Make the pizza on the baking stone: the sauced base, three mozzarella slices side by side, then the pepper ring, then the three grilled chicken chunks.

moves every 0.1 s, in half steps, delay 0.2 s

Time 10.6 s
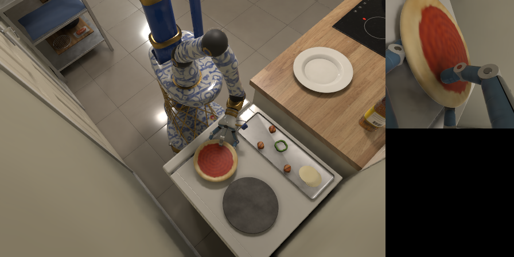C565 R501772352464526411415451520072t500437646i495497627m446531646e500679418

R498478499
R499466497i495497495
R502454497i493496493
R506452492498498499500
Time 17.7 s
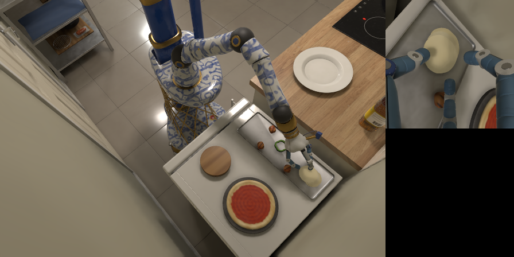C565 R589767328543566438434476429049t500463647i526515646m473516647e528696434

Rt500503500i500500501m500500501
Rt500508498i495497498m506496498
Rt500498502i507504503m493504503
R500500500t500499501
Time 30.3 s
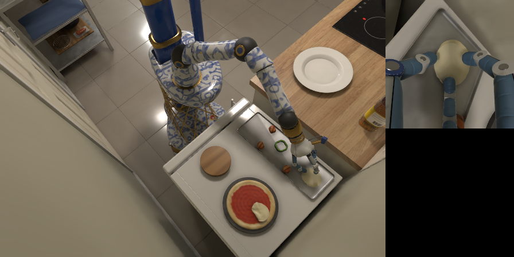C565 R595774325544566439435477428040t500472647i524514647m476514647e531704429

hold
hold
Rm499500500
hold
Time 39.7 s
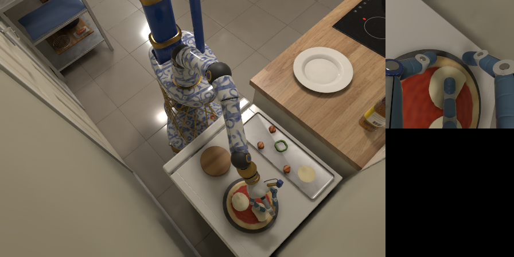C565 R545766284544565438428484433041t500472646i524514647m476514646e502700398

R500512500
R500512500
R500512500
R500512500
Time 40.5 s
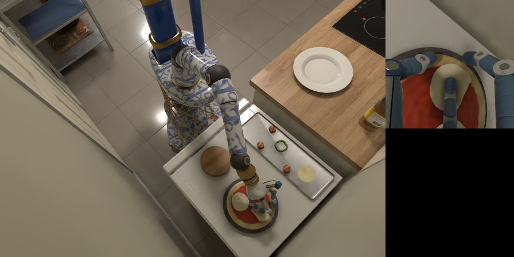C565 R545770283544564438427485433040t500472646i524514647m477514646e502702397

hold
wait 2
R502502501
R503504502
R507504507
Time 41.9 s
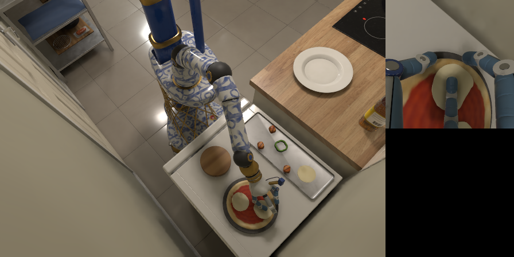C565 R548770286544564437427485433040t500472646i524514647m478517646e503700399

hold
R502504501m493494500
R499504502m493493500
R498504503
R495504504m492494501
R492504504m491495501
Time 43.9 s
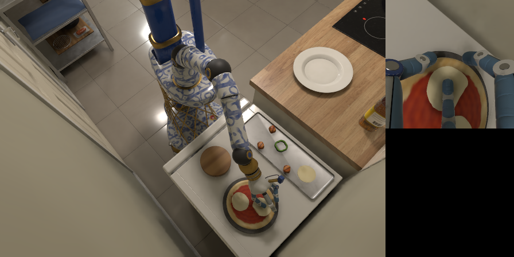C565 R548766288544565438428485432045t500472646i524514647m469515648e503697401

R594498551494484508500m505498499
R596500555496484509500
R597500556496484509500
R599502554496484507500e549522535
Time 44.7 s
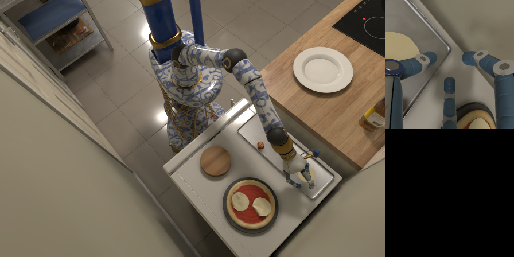C565 R586764309549566444445474421041t500472646i524514647m475514647e520701414

R521538512
R508524506
hold
R500500500
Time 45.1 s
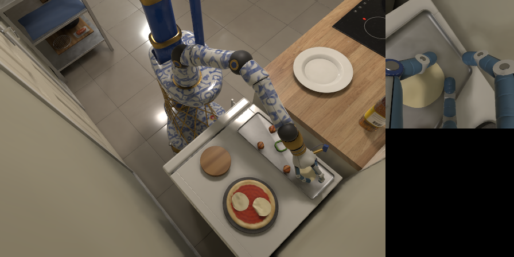C565 R596772315550567445449471419041t500472646i524514647m475514647e525707416

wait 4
R500498500
hold
hold
hold
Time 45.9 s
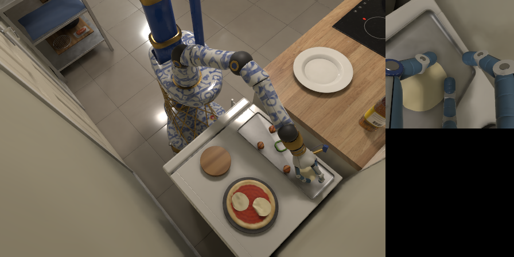C565 R597773315550566445449471419041t500472646i524514647m475514647e525708416

R496500502500494500500
R491500506500490500500
R484498509500484500500
R483500515500478500500
R480498515500474500500
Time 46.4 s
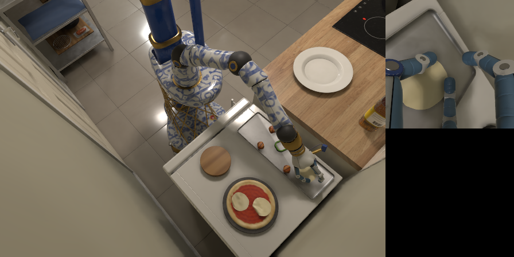C565 R596773315552566446452471417041t500472646i524514647m475514647e523706415

R481498514502474501500
R485498512503480499500
R490500508503486499500
hold
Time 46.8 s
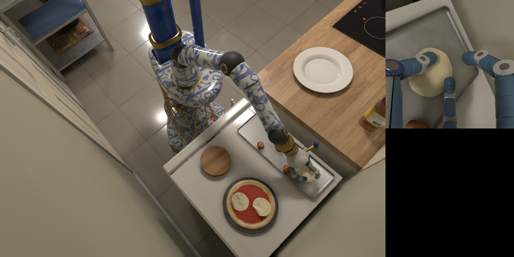C565 R592773319560566456467470410041t500472646i524514647m475514647e515700409

R497500501500496500500
hold
hold
R504504498503502499500
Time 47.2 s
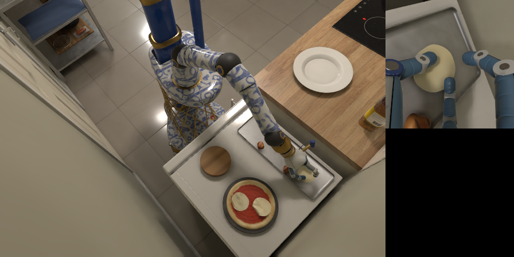C565 R591773320563567460473471408041t500472646i524514647m475514647e512699407

R507512493505502496500
R507516493
R502516497
R502516501
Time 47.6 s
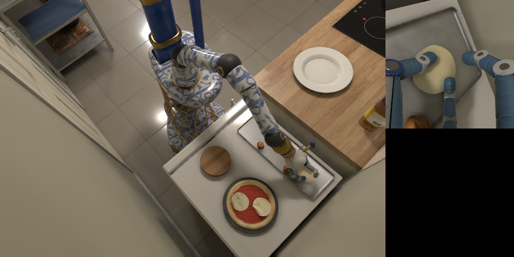C565 R592774319564567461472473408041t500472646i524514647m475514647e513700406

R501518498m496499501
R501516498
Rm492498502
R503514499m490498502
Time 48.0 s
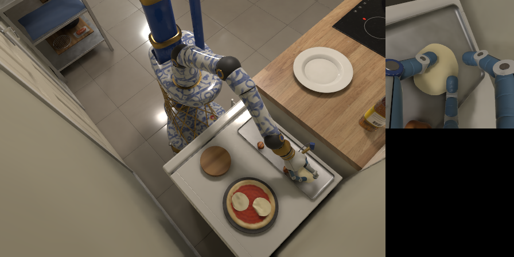C565 R592776319564566461472473408038t500472646i524514647m482515645e512702405

Rm489498503
Rt500509500m504493501
Rt500507503
Rt500507502
R501512498502500501500t500507502m504493501
Rt500508501m504494500
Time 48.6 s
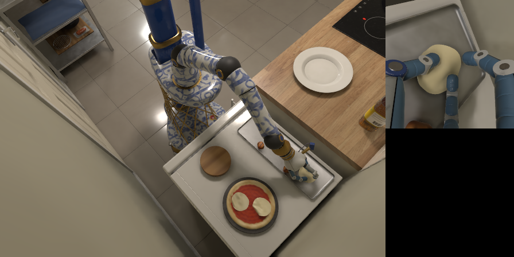C565 R592777319564566461472473408031t500478647i524514647m486513645e512702405

Rt500508501m504494500
Rt500509500m502495500
Rt500512497
R499508497t500509496
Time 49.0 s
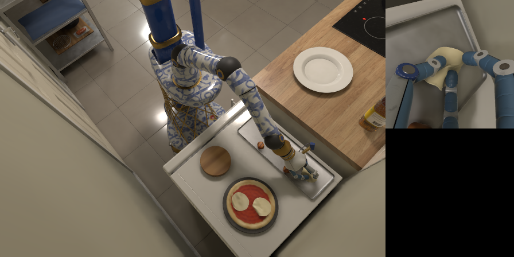C565 R592777319564566462472474408021t500487649i524514647m490509646e513702405

Rt500501498
Rt500498498m500496500
Rt500498499
hold
R500504500
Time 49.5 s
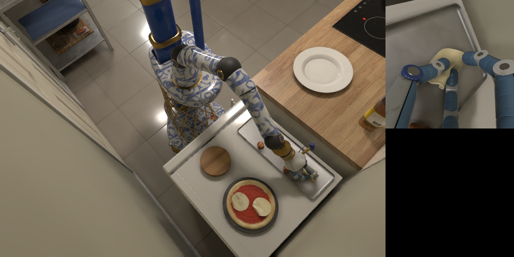C565 R592777319564566461472474408017t500491647i524514647m492508646e513702405

R500498500
R500486500
R498466499
R492450497
R486438496
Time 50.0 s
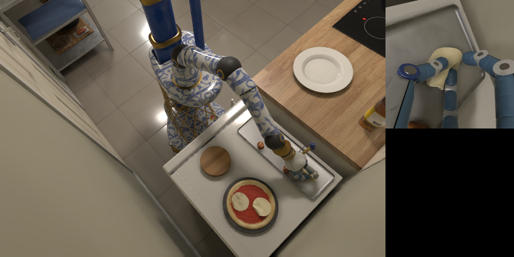C565 R592775319564567461472474408018t500489647i524514647m491507647e513702405

R474436492500502500500e492468519
R451448487499508502500
R427466480498514503500
R409484475498516503500
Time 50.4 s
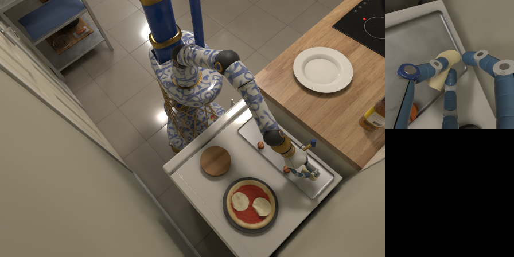C565 R588763317563567460471473408018t500489647i524514647m491507647e511696409

R395496473498518503500
R394500472497520505500
R394502472497520505500
R395502473497520505500
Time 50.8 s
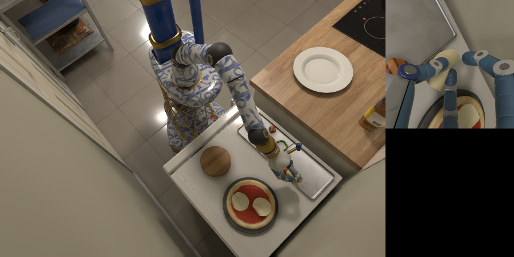C565 R568760312557567452460471413018t500489647i524514647m491507647e504687410

R395504473497520505500e472480503
R397508474497520505500
R406520475498518503500
R430540482
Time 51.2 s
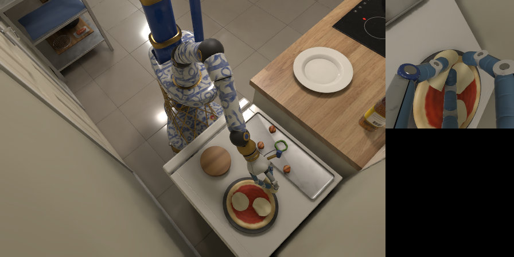C565 R546761306547567442449467420018t500489647i524514647m491507647e496682410

R459554489501504503500
R481550497
R493536500
R497520501
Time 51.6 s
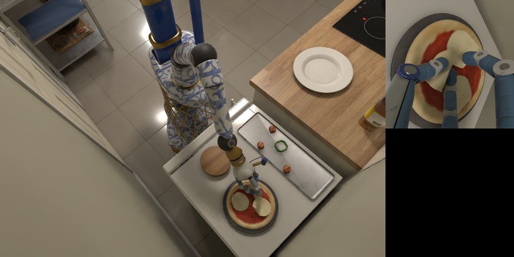C565 R533769302542567439445466424018t500489647i524514647m491507647e490682406

hold
hold
hold
R501498498t500493500i491495500m492501500
R505492496501500498500t500485499i496498500m485505500
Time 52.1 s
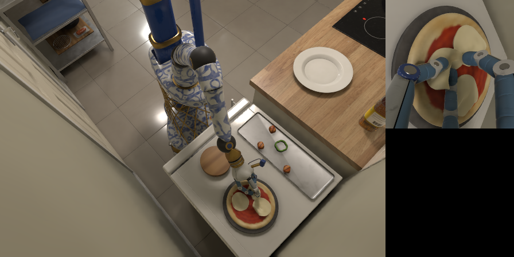C565 R532772302542567439445466424017t500489647i524514647m492507647e488683404

R506476494504500493500t500478498i502501500m478509499
R509462497505500489500t500478499i510506500m474512499
R516450498507500486500t500483500i514508500m476513498
R523452501509500487500t500486501i516509500m485509500
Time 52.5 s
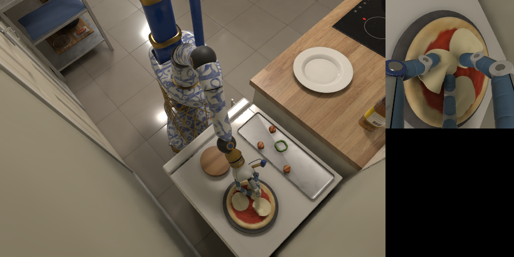C565 R533769301544567440444469423037t500472646i522513647m477513646e489683404

R533468505507500490500m494504501
R538490508m500501502
R529514507
R520532506
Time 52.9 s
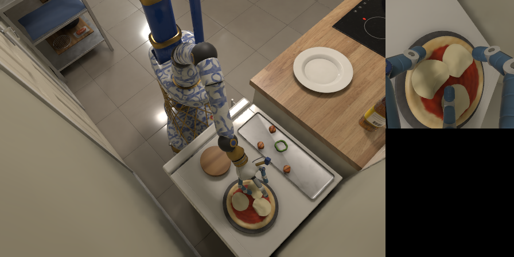C565 R539761302549566443441477422074t500455647i538522647m459523646e490682407

R508534503
R502526501
R500510500
R500496500
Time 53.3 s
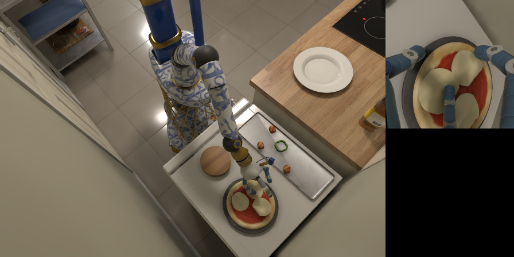C565 R542767303549566443441477422075t500455647i539522647m461523647e491684405

R504476508500498500500
R510462521499496502500
R524468547498488503500
R539484574497480505500e496468538
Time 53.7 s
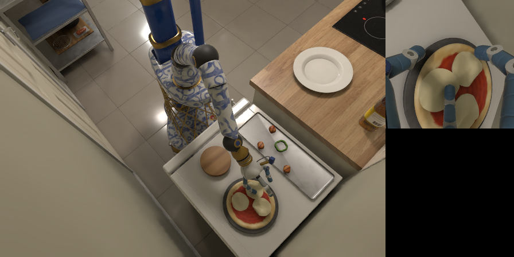C565 R543765304550566444442477422075t500455647i539523647m461523647e491683406

R545496588495476504500e493470539
R547500594495476504500e491472535
R547502592497476505500
R547504592497474505500
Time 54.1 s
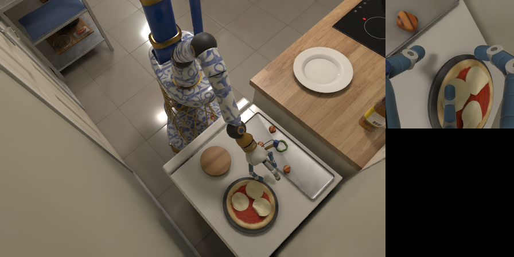C565 R551762320555566449454472416075t500455647i539523647m461523647e490677413

R546504593497474505500
R547506592497474505500
R544518582497478505500
R534534568498482503500
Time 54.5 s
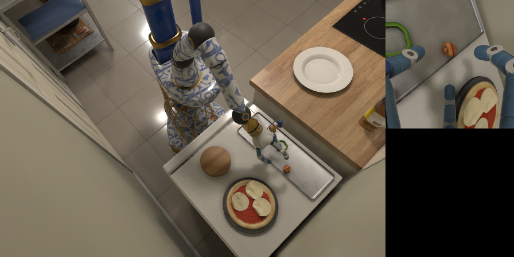C565 R561762340561566457471468410075t500455647i539523647m461523647e488672420

R522538546
R510534524500496500500
R503522509
R501508503
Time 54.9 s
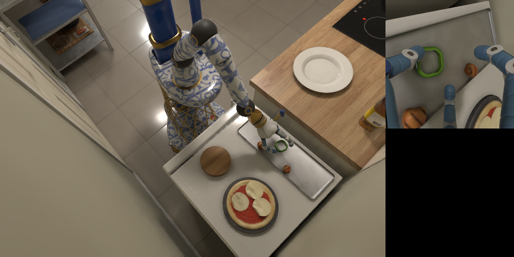C565 R568768352564566462481466408075t500455647i539522647m461523647e491671423

hold
hold
R508506496
R516514491
R518518491
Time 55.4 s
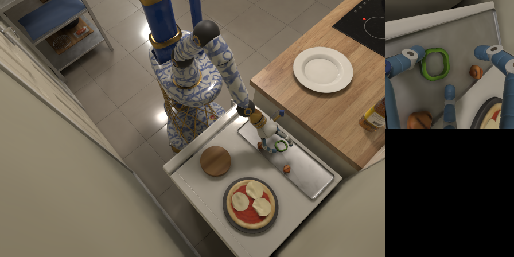C565 R568770353564566462481466408075t500455647i539522647m461523647e493672423

R517516492
R511514495
R504512498
hold
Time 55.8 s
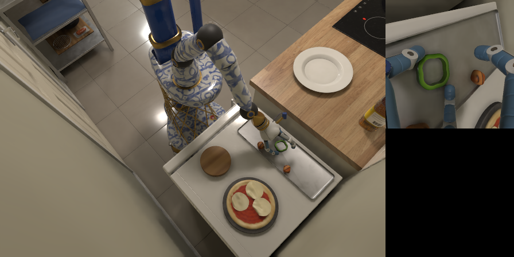C565 R572774351564567462481466408075t500455647i539522647m461523647e496675420

Rm497499500
R499508497m496498500
Rm495498500
R499506497t500502500i497499500m499496501
R498504499499500502500t500508500i493496500m505493501
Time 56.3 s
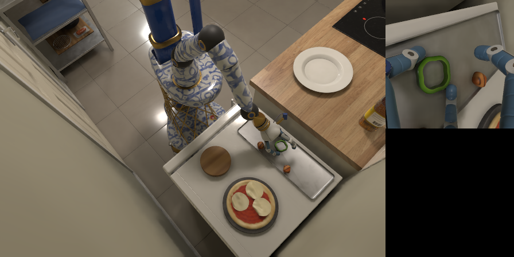C565 R572774351565566462481466408073t500455646i539523647m464524646e497676420

R498502499t500512500i489494500m509492501
R497502501t500511500i490494500m508492500
Rt500501499i498499499m501496499
R497502501t500501499i500500499m503494498
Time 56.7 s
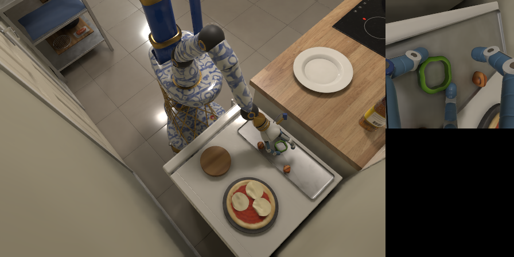C565 R572775351564566462481466408063t500460647i534520647m467522647e497676420

hold
hold
R500500500
R498486499
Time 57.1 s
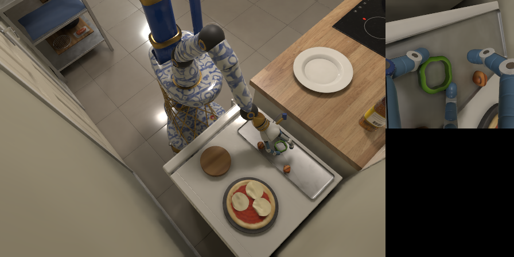C565 R572775351564566462481465408060t500461646i530518646m467522647e497676421

R496468495
R490452486500502500500
R483446474500504500500
R471454454500510500500
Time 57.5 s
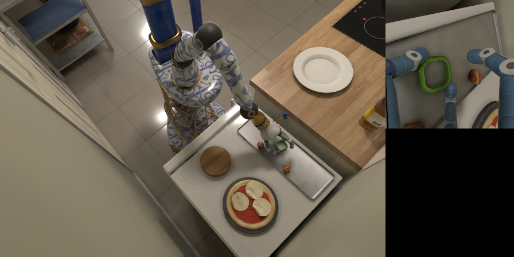C565 R571771351564566462481465408060t500460647i530518646m467521646e495674421

R457472435500516500500
R448488419500520500500
R444496414500522500500
R443500413500522500500
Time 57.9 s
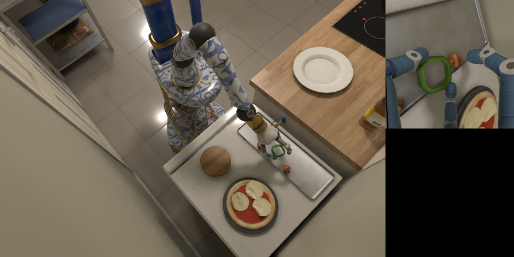C565 R564763340561567457474465410061t500459647i530518646m467521646e489672420

R443498413498522499500
R444498414498522499500
R444498412500524500500
R444500412500524500500
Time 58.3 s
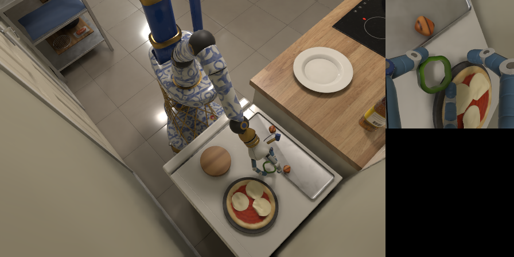C565 R551763321553566448460466415061t500459647i530518646m467521646e489675415

R444498412497524501500
R444498412497522501500
R446500416497522501500
R456510432498518499500
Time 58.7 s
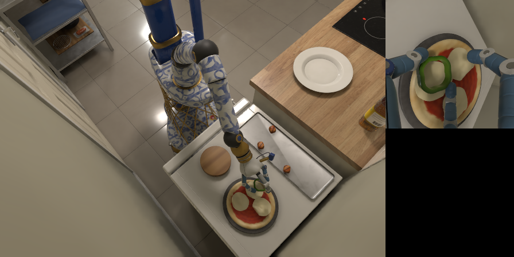C565 R539763302544567440446466423061t500459647i530518646m467521646e491681409

R469520453498512499500
R482526473
R493526488
R498516499
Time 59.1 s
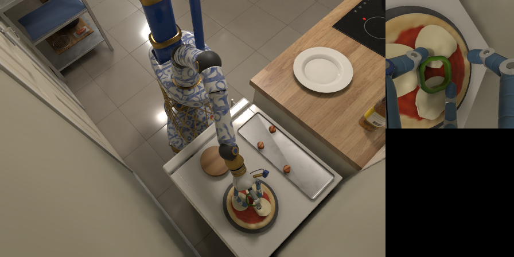C565 R530766290537567435438466429061t500459647i530518646m467521646e493688402

hold
hold
hold
R501498498m502497499
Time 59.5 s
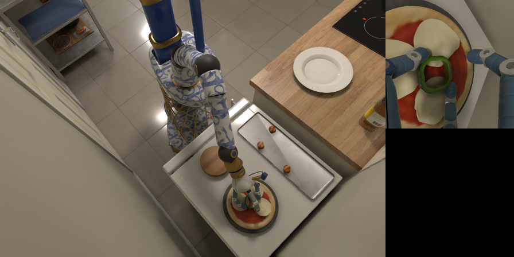C565 R530769289537566435438466430060t500459647i530518646m467521646e492690400

R501494498t500501500m501499500
R502488497t500499500m499500500
R502480497t500498500i501501500m499500500
R502470497t500498500i502501500m498501500
R502464504t500497500i503502500m498501500
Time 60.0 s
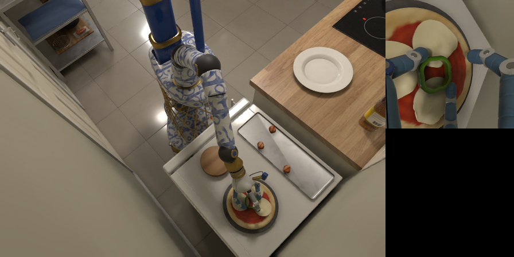C565 R530767288537566435438466430061t500459647i530518646m467522647e493690400

R509472530501504503500t500495500i507504500m495502500
R514486558498506506500t500496500i508504500
R520494581497508508500t500498500m496501500
R521500594498512506500i504502501
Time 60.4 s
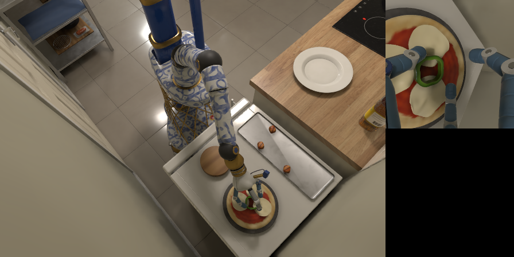C565 R531761290536567435437465430068t500455647i533519646m464523647e495687404

R524504600500512507500
R524504600499512509500
R522504599499512509500
R524504600499512509500
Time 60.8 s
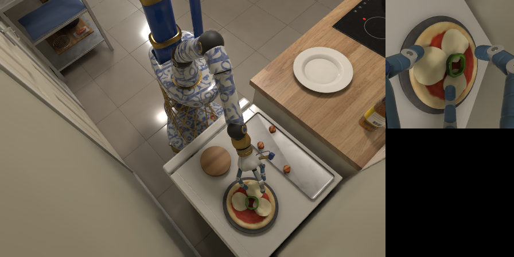C565 R536761309529567431434461435077t500453647i540523647m461524646e497677418

R522504599499512509500
R525502599499512509500
R525500599497512508500
R526500597496512509500
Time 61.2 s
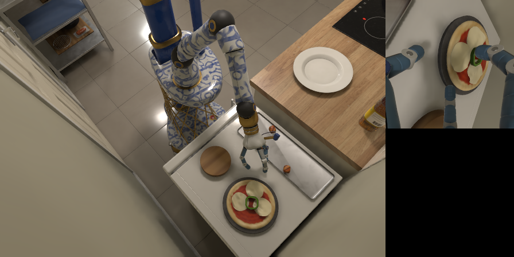C565 R540762329520568429432457441077t500453647i540523647m461524646e509675439

R524506590497512508500
R521514579496510507500
R513524552
R505530528
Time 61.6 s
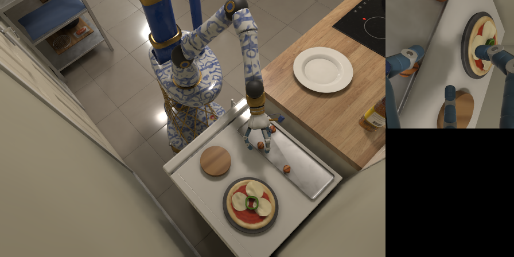C565 R545763350511568427430453446077t500453647i540523647m461524646e524686468

R502520508
hold
hold
hold
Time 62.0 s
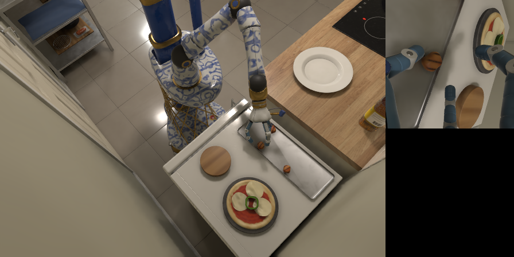C565 R547768357508567426429451449077t500453647i540523647m461524646e528692477

R501512496502502501500t500503500i497499500m502498500
R504526491t500509500i493496500m507495500
R506534484t500512500i489494500m510493500
R504532486t500512500i489494500m510494500
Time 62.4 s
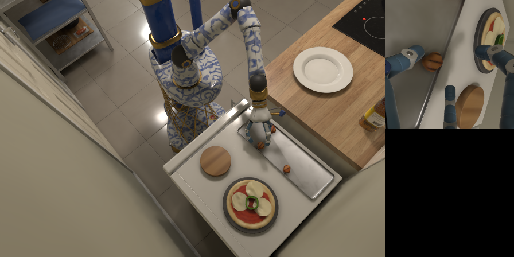C565 R547768357507567426429451449076t500454647i540523647m461524646e528693476

R500524493t500513500i489494500m510494500
R499514502t500513500i489493500m510494500
R497506505t500513500i489493500m510494500
R498502503t500506500i490494500m511494500
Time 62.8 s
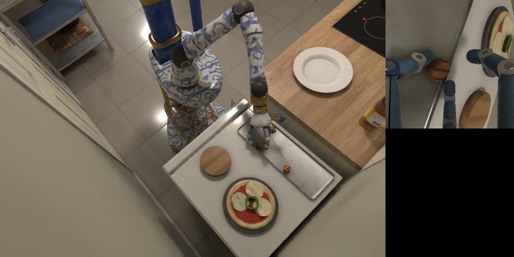C565 R548775354506567426429451449049t500468647i528516647m471517647e531695471

Rt500506500i494497500m505497500
Rt500503499i498499499m502498499
Rt500507497i495497496m504496496
R500498500m506494496
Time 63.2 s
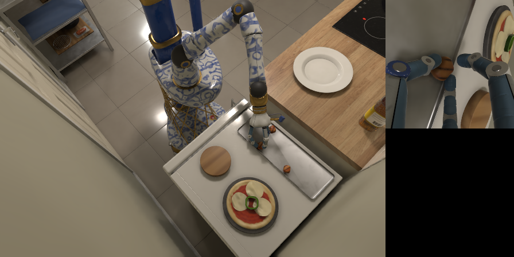C565 R548776355507567426429451449027t500478647i517510647m481512648e530694471

R499484497t500507497i494497497m508493496
R499466494t500506498
R501448488i498499500m507492497e501504517
R501440481e499502509
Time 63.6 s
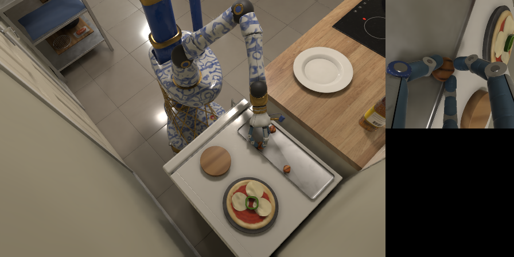C565 R548775355507567426429451449022t500481646i512507644m481513646e530694472

R498444460500498500500e496490481
R494458438500496500500
R492476415500494500500
R494492402500492500500
